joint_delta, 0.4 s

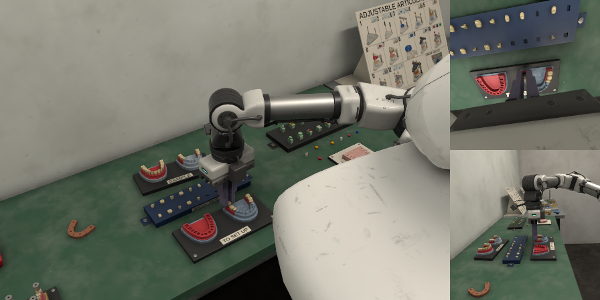R joints 50 107 -80 121 -70 89 55, 628 94 45, 0 0 -100, 30 -95 0, 7. Torso joints 458. Base. Camera -19 338 689, 75 -28 -60, -36 -93 -1

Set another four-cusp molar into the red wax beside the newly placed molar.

R499493487505488491502493
